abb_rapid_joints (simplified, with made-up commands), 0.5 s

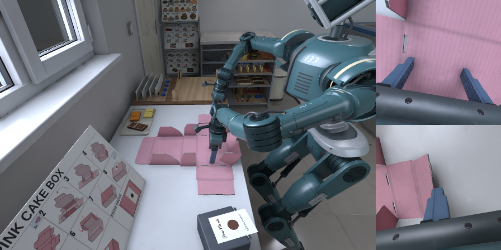R joints 88 66 -111 123 -117 56 -114, 412 -243 57, 30 14 -94, 2 -99 -14, 0. L joints 81 22 -106 99 -110 71 -101, 437 46 16, 14 -1 -99, -5 -100 0, 85. Torso joints 343. Base. Camera 512 782 641, 3 -84 -54, -100 -1 -4
T_ROB_R: MoveAbsJ [87.7,66.1,-111.3,123.2,-117.3,56.1,-114.1], v10, fine, tool0;
T_ROB_R: g_MoveTo 0.0;
T_ROB_L: MoveAbsJ [80.8,21.7,-105.9,98.5,-110.0,70.7,-100.7], v10, fine, tool0;
T_ROB_L: g_MoveTo 85.3;
Set_torso [342.7];
Set_base [0.0,0.0,0.0];

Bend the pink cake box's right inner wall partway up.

T_ROB_R: MoveAbsJ [88.3,59.1,-109.2,124.4,-117.6,58.8,-106.6], v150, fine, tool0;
T_ROB_R: g_MoveTo 0.2;
T_ROB_L: MoveAbsJ [79.7,21.6,-106.5,97.7,-110.8,69.3,-101.4], v20, fine, tool0;
T_ROB_L: g_MoveTo 85.2;
Set_torso [341.7];
